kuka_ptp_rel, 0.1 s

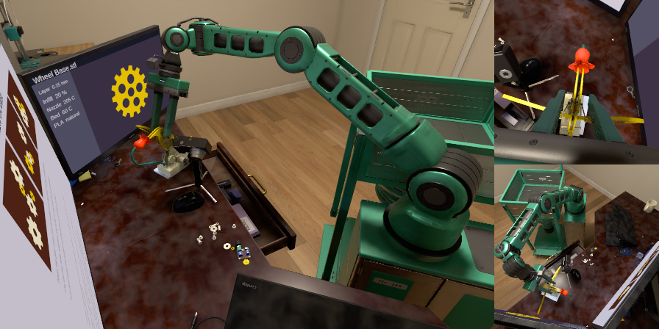R joints 115 57 15 45 -56 73 143, 186 -835 169, 42 -11 -90, -25 -97 0, 45. Camera 879 -319 651, -76 -25 -61, -31 95 -1

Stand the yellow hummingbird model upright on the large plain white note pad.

PTP_REL {A1 0.49, A2 -0.17, A3 1.07, A4 -0.29, A5 0.27, A6 0.98, A7 0.03}
